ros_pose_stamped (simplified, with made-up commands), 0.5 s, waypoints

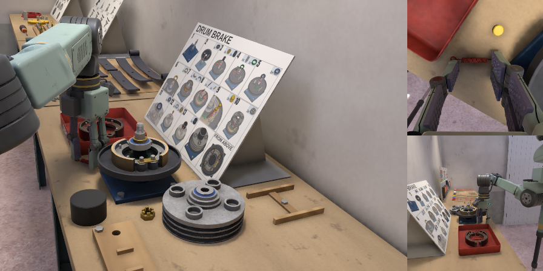R 508 113 27, 0 0 -100, 86 -50 0, 46. Base. Camera 672 -670 410, 9 92 -39, 100 -7 7
pose: {position: {x: 0.5079, y: 0.1135, z: 0.0268}, orientation: {x: -0.867, y: -0.498, z: 0.001, w: 0.002}}
gripper: {position: 0.0460}
base: {forward: 0.0000, left: 0.0000, turn_left: 0.000}

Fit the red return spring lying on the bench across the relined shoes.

pose: {position: {x: 0.5079, y: 0.1135, z: 0.0228}, orientation: {x: -0.868, y: -0.497, z: 0.000, w: 0.002}}
gripper: {position: 0.0350}
base: {forward: -0.0003, left: -0.0004, turn_left: 0.000}
